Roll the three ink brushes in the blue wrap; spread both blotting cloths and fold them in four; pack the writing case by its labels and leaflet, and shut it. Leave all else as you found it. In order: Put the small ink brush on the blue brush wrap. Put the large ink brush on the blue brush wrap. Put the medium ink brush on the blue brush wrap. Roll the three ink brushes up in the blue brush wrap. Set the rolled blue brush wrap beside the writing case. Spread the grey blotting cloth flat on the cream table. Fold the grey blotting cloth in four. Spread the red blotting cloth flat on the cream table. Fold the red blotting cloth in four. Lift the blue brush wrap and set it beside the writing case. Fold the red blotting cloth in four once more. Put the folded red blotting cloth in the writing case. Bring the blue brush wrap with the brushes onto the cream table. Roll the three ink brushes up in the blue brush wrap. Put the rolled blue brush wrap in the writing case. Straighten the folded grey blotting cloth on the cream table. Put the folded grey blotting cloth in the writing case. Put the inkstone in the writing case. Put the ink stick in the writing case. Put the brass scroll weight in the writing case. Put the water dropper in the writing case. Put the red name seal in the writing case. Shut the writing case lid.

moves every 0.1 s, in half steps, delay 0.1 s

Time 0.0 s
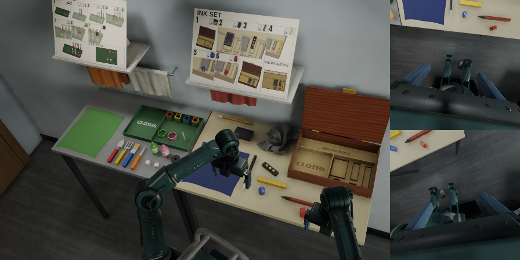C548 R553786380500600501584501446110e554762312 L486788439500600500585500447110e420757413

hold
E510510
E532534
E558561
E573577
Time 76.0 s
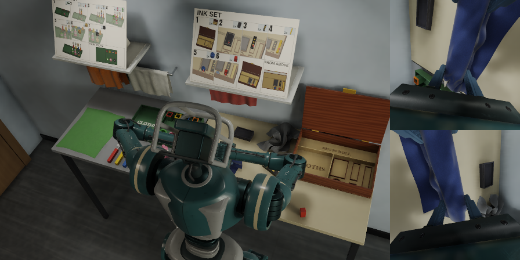C548 R487865522522585548535447578044e546820469 L458865535522585548465553423045e375800525

hold
hold
hold
hold
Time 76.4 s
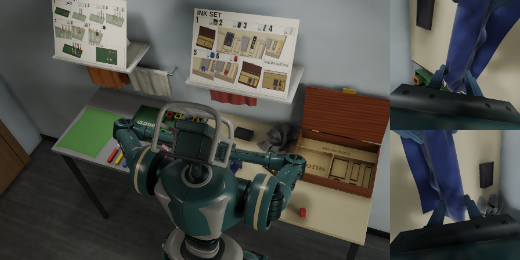C548 R487865522522585548535447577044e546820469 L458865535522585548465553423044e375800525

hold
hold
hold
hold
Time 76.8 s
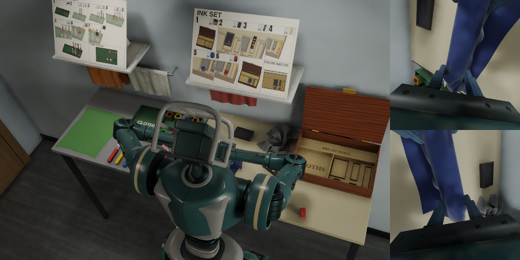C548 R487865522522585548535447578044e546820469 L458865535522585548465553423044e375800525

hold
hold
hold
hold
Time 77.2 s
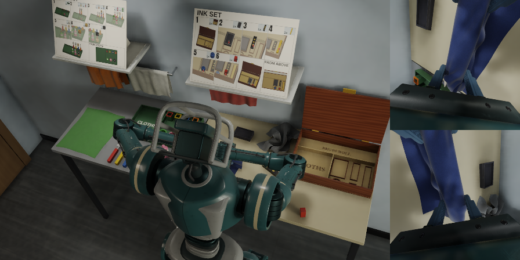C548 R487865522522585548535447577044e546820469 L458865535522585548465553423044e375800525

hold
hold
hold
hold
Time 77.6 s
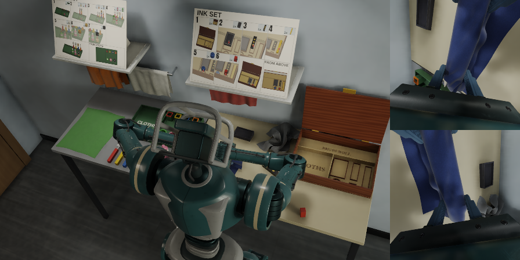C548 R487865522522585548535447577045e546820469 L458865535522585548465553423044e375800525

hold
hold
hold
hold
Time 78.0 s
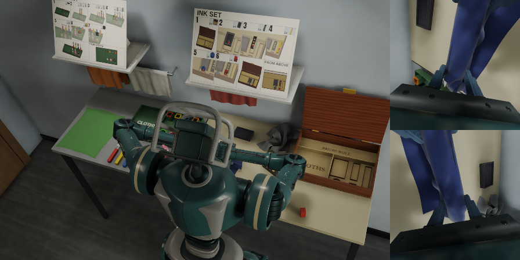C548 R487865522522585548535447577045e546820469 L458865535522585548465553423044e375800525

hold
hold
hold
hold
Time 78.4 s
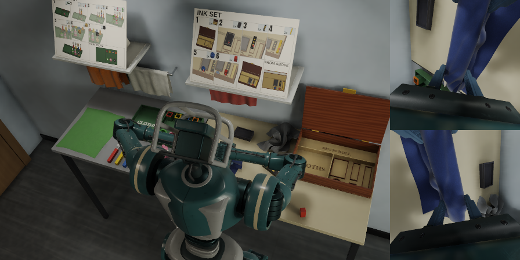C548 R487865522522585548535447577045e546820469 L458865535522585548465553423044e375800525

hold
hold
hold
hold
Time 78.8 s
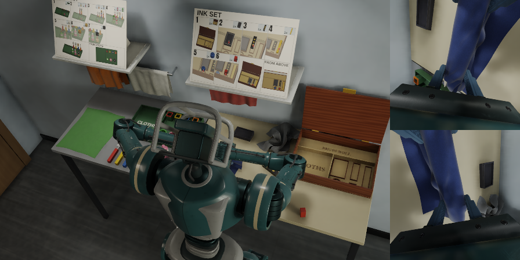C548 R487865522522585548535447578045e546820469 L458865535522585548465553423044e375800525

hold
hold
hold
hold
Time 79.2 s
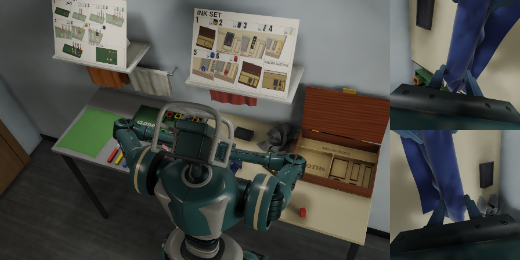C548 R487865522522585548535447578044e546820469 L458865535522585548465553423044e375800525

hold
hold
hold
hold
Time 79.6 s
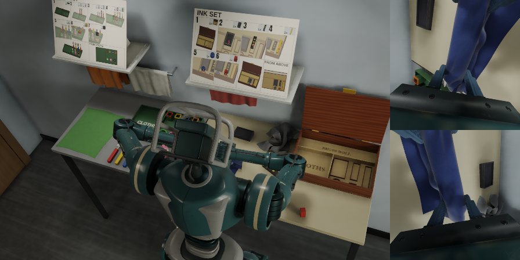C548 R487865522522585548535447578044e546820469 L458865535522585548465553423044e375800525

hold
hold
hold
hold
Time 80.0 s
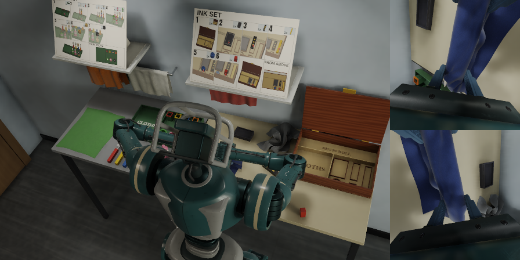C548 R487865522522585548535447578045e546820469 L458865535522585548465553423044e375800525

hold
hold
hold
hold
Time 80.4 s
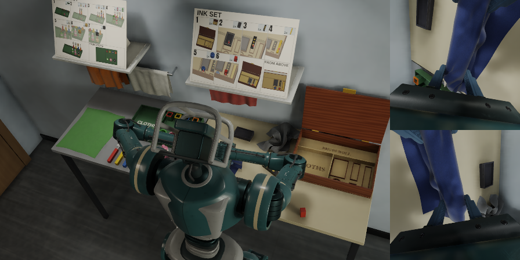C548 R487865522522585548535447577045e546820469 L458865535522585548465553423044e375800525

hold
hold
hold
hold
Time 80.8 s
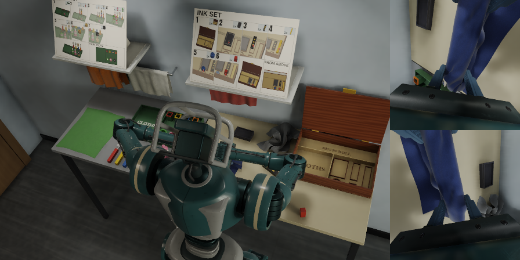C548 R487865522522585548535447577044e546820469 L458865535522585548465553423044e375800525

hold
hold
R499502498509500496500 L499502498509500494500
R499504498520500490500 L499504498518500491500
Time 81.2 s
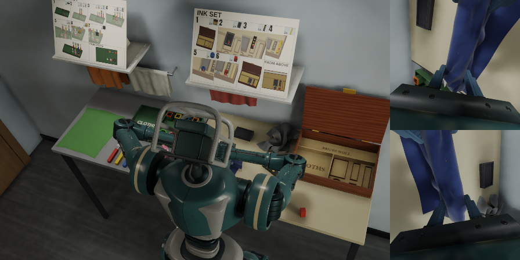C548 R487865522522584550534445576045e546820469 L458865535523584550465555424044e375801525

R499508496527502487500 L497508497527500487500
R499508496529502486500 L497508497529500486500
R500510496525500488500 L497510497524500491500
R500510494518500491500 L496510495517500493500
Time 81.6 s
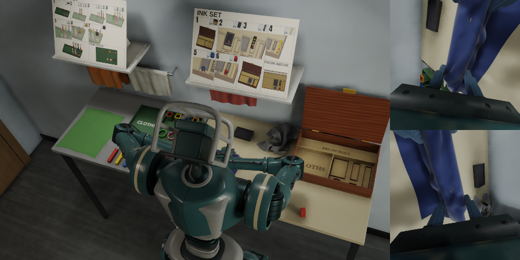C548 R487866521529570565529429564045e544823468 L458867534530571564471571436044e373807522

R496514489506500498500e494504500 L494514490
R494516485496500501500 L492516486496498501500
R493516483489500504500 L492518486488498507500
R494518485484500508500 L494518485484500508500
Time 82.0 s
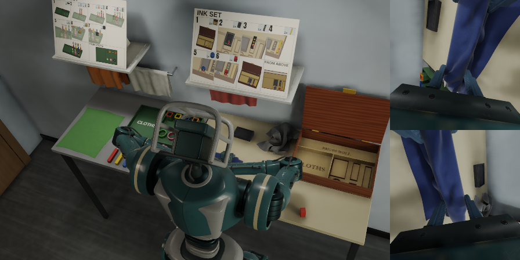C548 R485870518529571565529429564045e543824468 L457870532529571564471570435044e373809521

R496516489480500510500 L496514489482500509500
R498512494478500511500 L498512494478500509500
R499510498476500509500 L499510498476500509500
R499508498475500512500 L497508499475500512500
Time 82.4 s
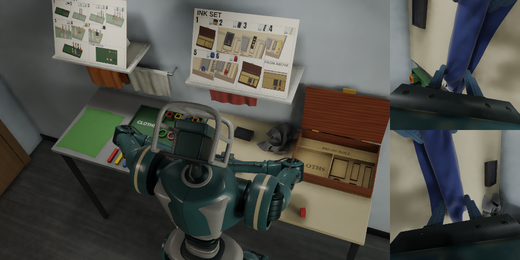C548 R485872517524581553533442574045e544824467 L456873530524582552466558426044e374806523

R499508498471500514500 L499508498473500513500e512476515
R499506498471500514500 L499508498471500514500
R499506498471500514500 L499506498471500514500
R500506500473500513500 L499506498473500513500
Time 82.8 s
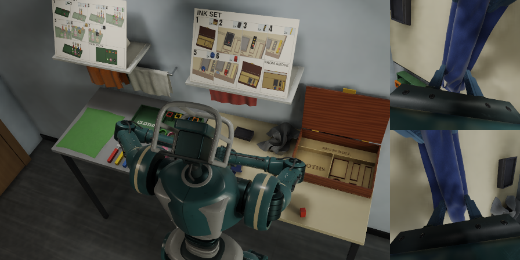C548 R485874516516592535538462584045e545824467 L456874530516592535461538416044e376802525

R501508502473500513500 L501506502473500513500
R502506506473500513500 L502506506472498511500
R504506509473500513500 L504506509472498511500
R505506513472500511500 L507506512473500513500
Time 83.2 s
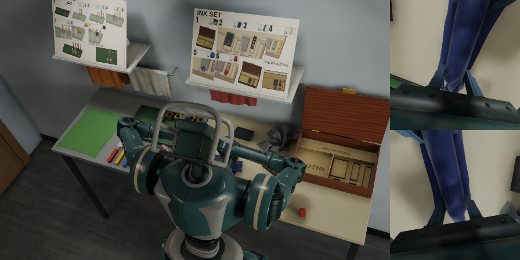C548 R485875517507598516540483590045e545823468 L456876531507599515459517410044e380800527

R508504516478502509500 L508504516478500511500
R509502518483500507500 L510502520483500507500
R509502522490500506500 L511500522489498504500
R511502528493500505500 L513500527494498502500
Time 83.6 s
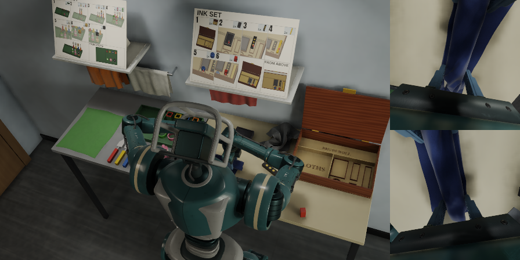C548 R487876521501600502541497591045e543822470 L458876535501600502459502409044e385800529

R515500533 L515500533496500501500
R516500537498500501500 L516500537
R514500535498500501500 L516500537498500501500
R515500533 L515500533
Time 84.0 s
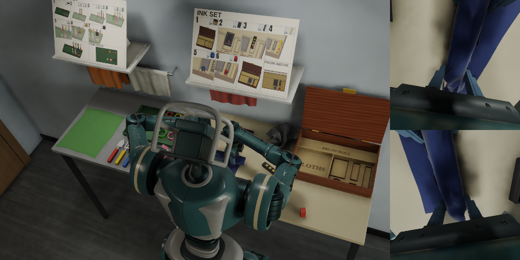C548 R490876528500600500541500591044e540820472 L461877542500600500458500409044e389800531

R510504526 L513502527
R507506519 L510506520
R504506509
L501504504500498500500
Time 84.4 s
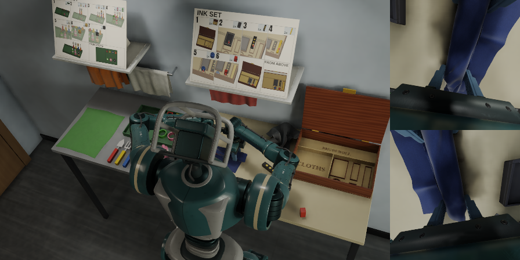C548 R492877532500600500541500591044e539819473 L463877546500600500458500409044e392801531

hold
hold
hold
R500500500
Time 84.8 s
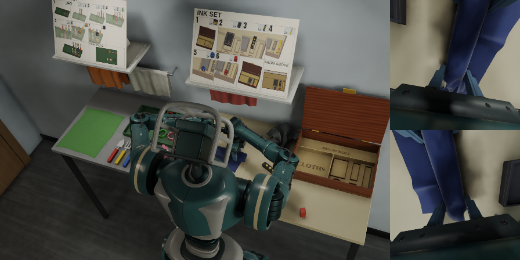C548 R492877532500600500541500591044e539819473 L463877546500600499459499409044e392801531

hold
hold
hold
R500500500500500500518 L500500500500500500518
hold
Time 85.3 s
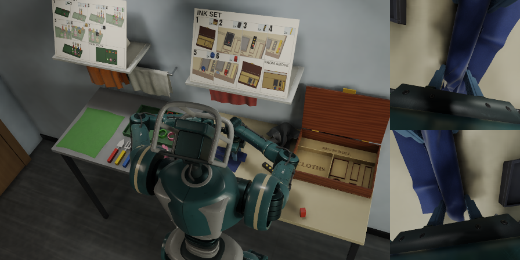C548 R492877533500600500541500591050e539819473 L463877546500600499459500409046e392801531

hold
hold
hold
hold
R500490500 L500490500e501488504
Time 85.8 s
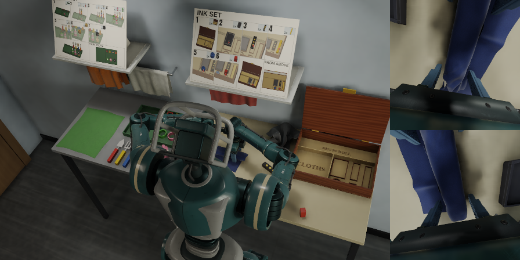C548 R492877533500600500541500591062e539819473 L463877546500600499459500409062e392801531

R500480500 L500478500500500500503
R500472500 L498468501
R500470500 L498466501
R500472500 L498472501
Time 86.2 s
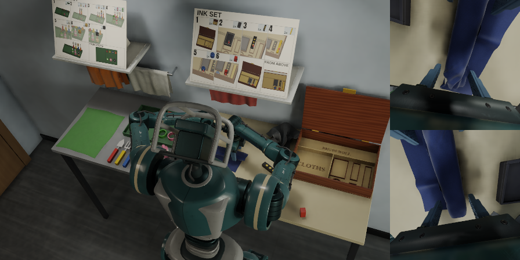C548 R492873532500600500541500591062e540817474 L463873546500600500459500409065e391797532

R500478500 L498480501
R504486499 L491490504499500496500
R506492498 L482496509497500493500
R507496497 L471500514494500485500
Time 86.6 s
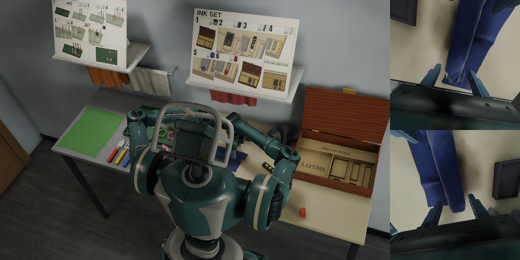C548 R492869532500600500541500591062e541816474 L462869547502600499459500409065e388796531

R509496496 L463500516490500480500
R513496495 L458500519489500478500
R512498493 L458500519491500478500
R510500494 L465500516493500481500
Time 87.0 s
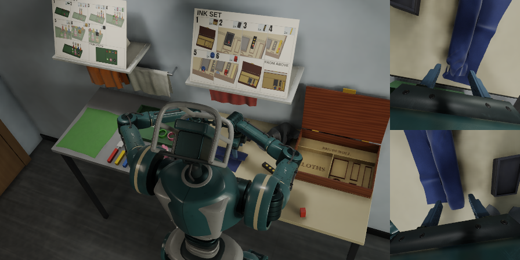C548 R495868532500600500541500591062e543816473 L454869550515599493459500409065e376797526

R507500497 L475500512493500488500
L488500507495500493500
hold
hold
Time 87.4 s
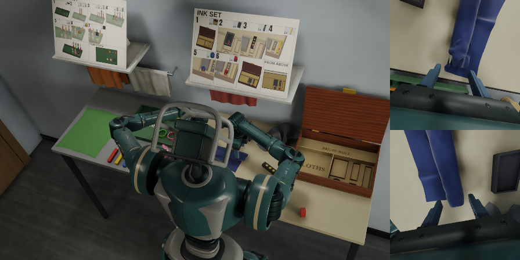C548 R496868531500600500541500591062e544816473 L449869552523597488459499409065e372797524

hold
L500504506503500507496
L502508510507500512500
L503512514509500518496
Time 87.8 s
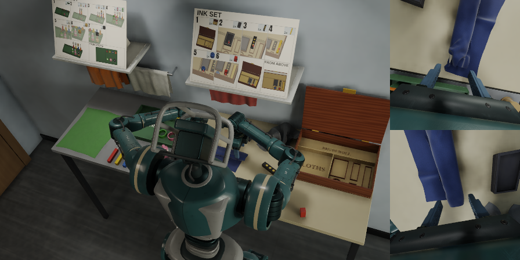C548 R496868531500600500541500591062e544816473 L449870553521597490459499409061e374797525

L501516514510500520500
L501516513507500519496
L502518510507500517500
L502520506506500515496e528500511
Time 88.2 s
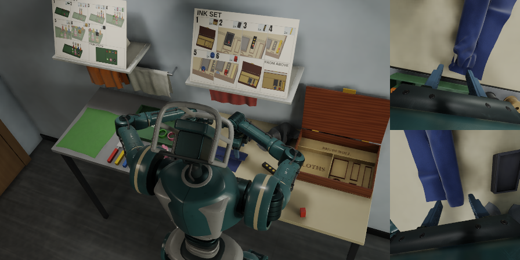C548 R496868531500600500541500591062e544816473 L450873555508600496459499409054e380798528

L503522503506500510500e523500508
L501522502505500507500
R499500498 L500520500502500506500
L500512500
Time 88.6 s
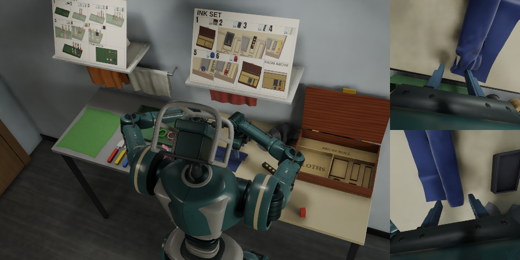C548 R496868531500600500541500591062e544816473 L450877556501600499459500409050e384799529

L502504499
hold
hold
L500500500500500500497
hold
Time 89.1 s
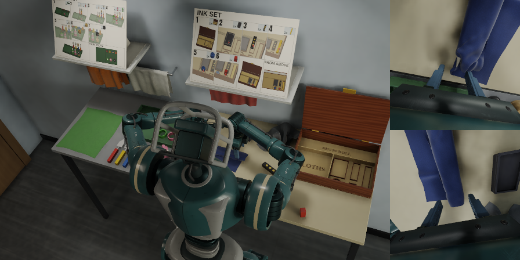C548 R496868531500600500541500591062e544816473 L450878556500600499459499409050e385799529

hold
L500500500500500500497
hold
L500500500500500500497
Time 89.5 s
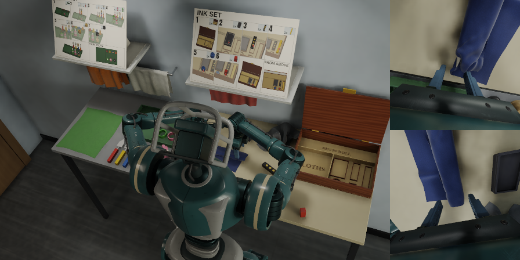C548 R496868531500600500541500591062e544816473 L450878556500600499459499409044e385799529

hold
L500500500500500500497
hold
L500500500500500500497
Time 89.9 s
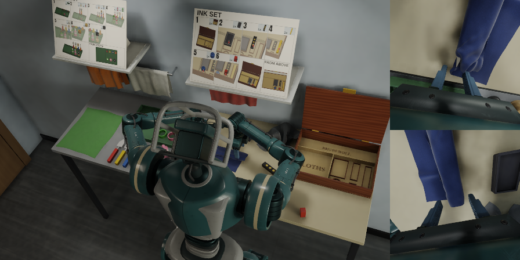C548 R496868531500600500541500591062e544816473 L450878556500600499459499409038e385799529

hold
L500500500500500500497
hold
L500500500500500500497
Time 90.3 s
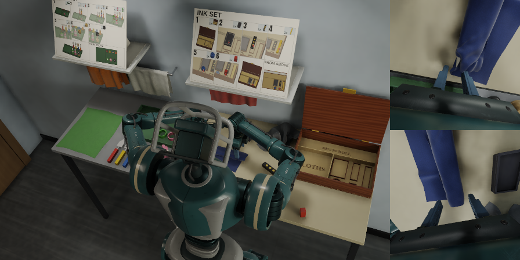C548 R496868531500600500541500591062e544816473 L450878556500600499459499409032e385799529

hold
L500500500500500500497
hold
L500500500500500500497
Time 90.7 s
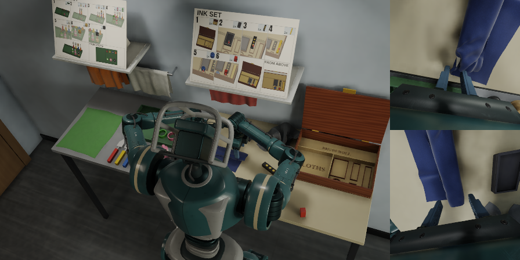C548 R496868531500600500541500591062e544816473 L450878556500600499459499409026e385799529

hold
L500500500500500500497
hold
L500500500500500500497
